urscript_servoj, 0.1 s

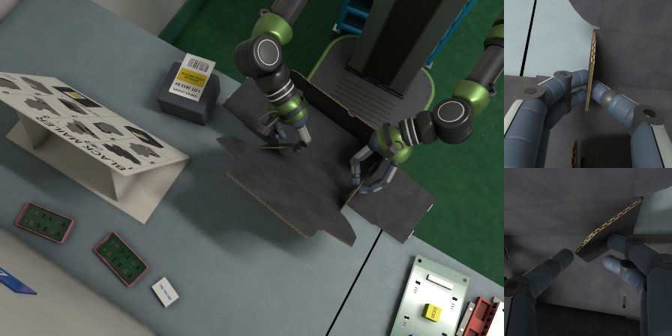R joints -2 13 78 53 -77 90, 589 -85 871, 17 21 -96, -10 -97 -23, 33, tips 0 -24 146, 12 29 149, -12 23 148. L joints -4 -5 86 60 -50 39, 589 106 858, 79 -9 -60, -11 -99 -1, 0, tips 0 8 144, 12 -6 145, -12 -6 146. Torso joints 715. Base. Camera 964 34 1812, -28 -16 -95, -52 85 1
servoj([-0.0425, 0.2283, 1.3607, 0.9205, -1.3506, 1.5781]) # right
rq_move(188) # right
set_thumb([0.000, -0.024, 0.146]) # right
set_index([0.012, 0.029, 0.149]) # right
set_middle([-0.012, 0.023, 0.148]) # right
servoj([-0.0733, -0.0798, 1.5061, 1.0531, -0.8682, 0.6851]) # left
rq_move(255) # left
set_thumb([0.000, 0.008, 0.144]) # left
set_index([0.012, -0.006, 0.145]) # left
set_middle([-0.012, -0.006, 0.146]) # left
set_torso([0.715])
set_base([0.000, 0.000, 0.0000])

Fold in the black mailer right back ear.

servoj([-0.0673, 0.2482, 1.2766, 0.9613, -1.2382, 1.5229]) # right
rq_move(199) # right
set_thumb([0.000, -0.022, 0.146]) # right
set_index([0.012, 0.024, 0.147]) # right
set_middle([-0.012, 0.021, 0.147]) # right
servoj([-0.0723, -0.0719, 1.4845, 1.0570, -0.8687, 0.6824]) # left
set_thumb([0.000, -0.019, 0.128]) # left
set_index([0.012, 0.016, 0.134]) # left
set_middle([-0.012, 0.020, 0.131]) # left
set_base([0.000, 0.000, 0.0005])
